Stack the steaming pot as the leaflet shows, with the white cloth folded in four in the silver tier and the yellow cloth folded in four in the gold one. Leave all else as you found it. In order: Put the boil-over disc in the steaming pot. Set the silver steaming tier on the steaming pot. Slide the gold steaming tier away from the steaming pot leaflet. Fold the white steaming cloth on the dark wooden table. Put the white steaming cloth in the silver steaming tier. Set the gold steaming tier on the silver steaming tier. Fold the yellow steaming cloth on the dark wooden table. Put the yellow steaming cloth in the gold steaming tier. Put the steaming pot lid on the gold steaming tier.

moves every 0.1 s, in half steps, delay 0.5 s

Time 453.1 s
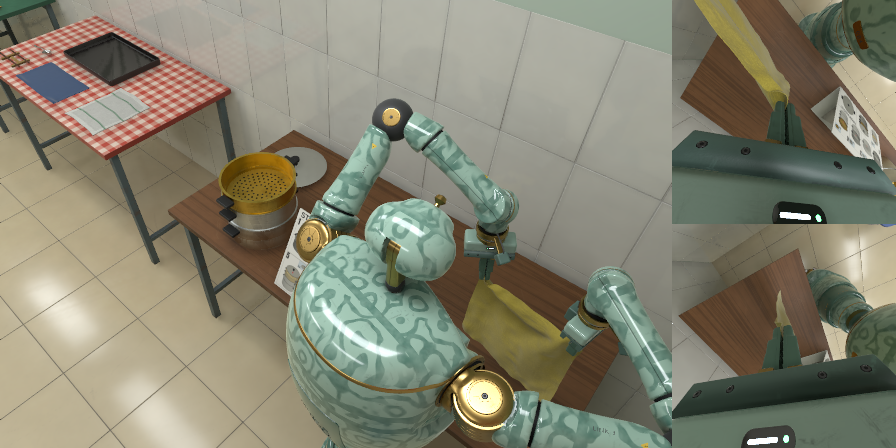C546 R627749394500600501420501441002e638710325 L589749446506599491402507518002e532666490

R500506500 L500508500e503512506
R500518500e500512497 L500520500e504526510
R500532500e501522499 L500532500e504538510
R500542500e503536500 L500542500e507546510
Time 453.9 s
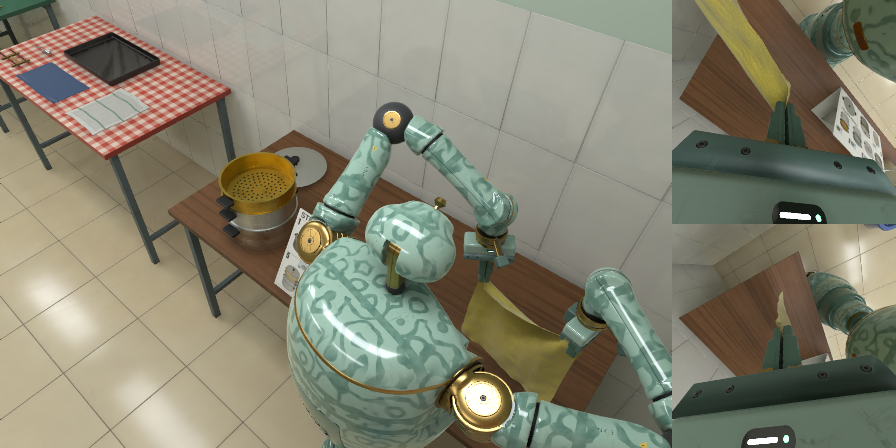C546 R627751394501600500420500441002e638711325 L589752446506599491402507518002e533669491

R499534501e504536502 L499536501e505538506
R497536500500500500500e504536502 L500536500e505538506
R499538499e506538500 L500538500e505540506
R500540500e507540502 L500540500e505540506
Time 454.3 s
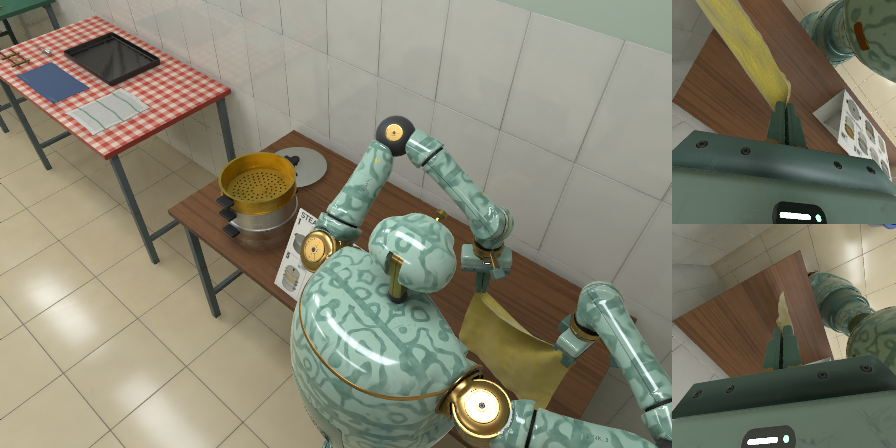C546 R627763394501600500420500440002e639720325 L589763446506599491402507518002e535680493

R500540500e507542502 L499540499e505540506
R499542499e507542502 L497542500e507542507
R499542499e507542502 L497542500e507542507
R499534499e507540502 L499534499e505538506
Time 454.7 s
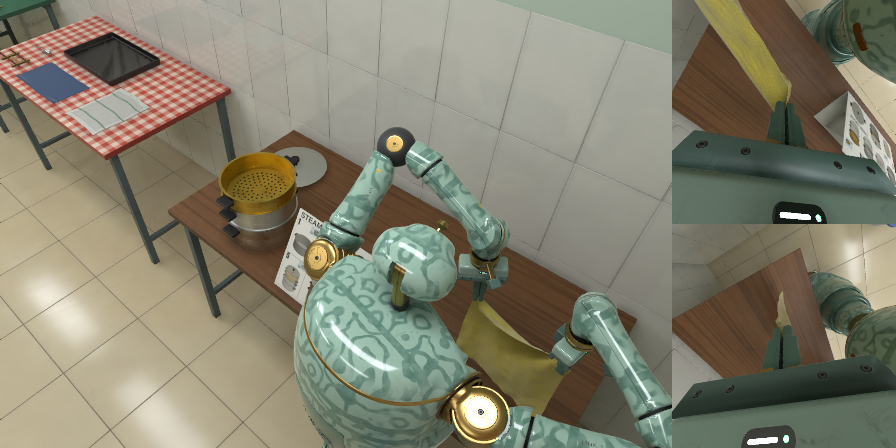C546 R627771395500600500420500440002e640728325 L589772446506599491402507518002e536689495

R497522500e506532503 L499522499e501532504
R497510500 L497510500e500518503
hold
L499498499
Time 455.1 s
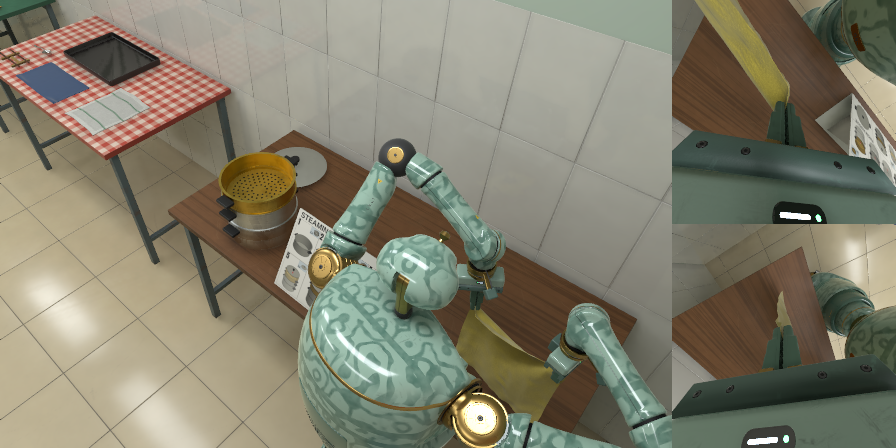C546 R627781394500600500420500440002e641738325 L589781446506599491402507518002e537698496

hold
hold
R500500500
hold
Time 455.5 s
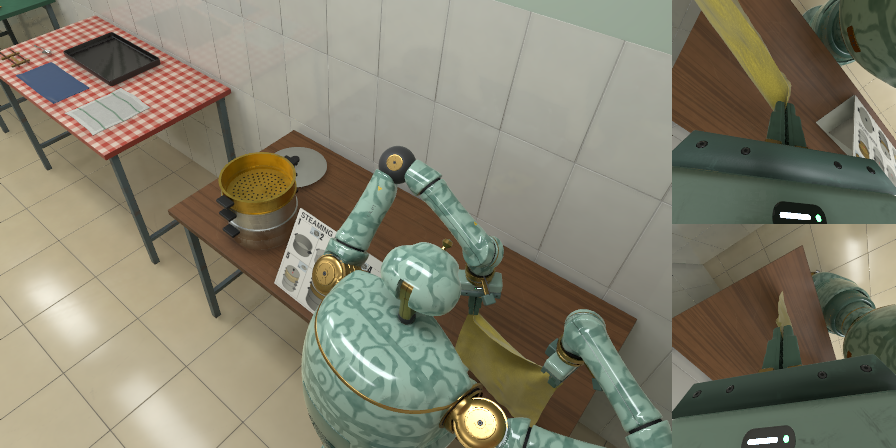C546 R627785395500600500420500440002e643744326 L589785446506599491402507518002e538704497

hold
E493500
E471502
E439504
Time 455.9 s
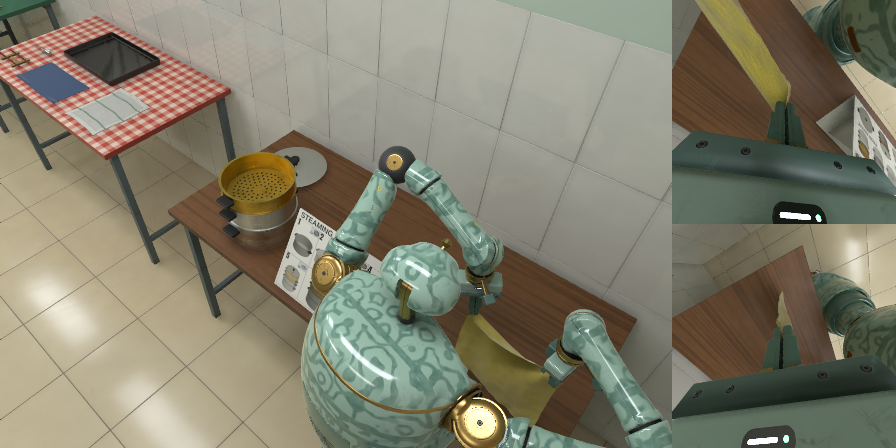C546 R627785394500600500420499440002e643744326 L589785446506599491402507518002e538704497

R499500499501500499500 E407506
L499500499 E388507
E386508
E402507
E434505
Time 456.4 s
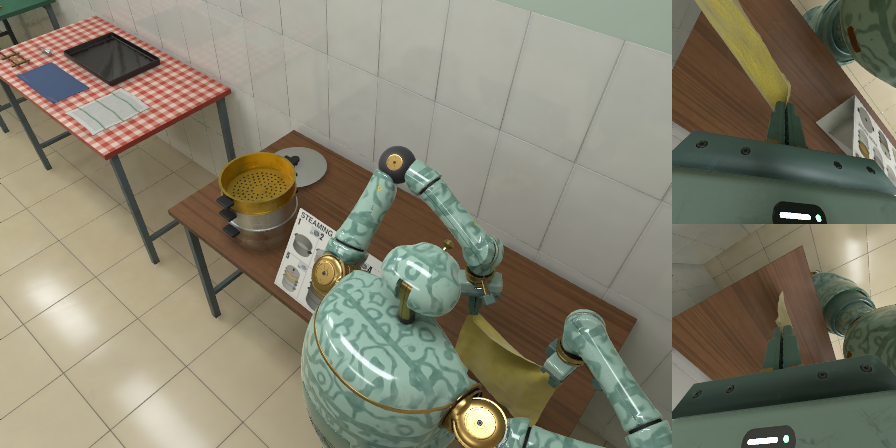C546 R627785394500600500420500440002e642744326 L589785446506599491402507518002e538704497

hold
hold
hold
hold
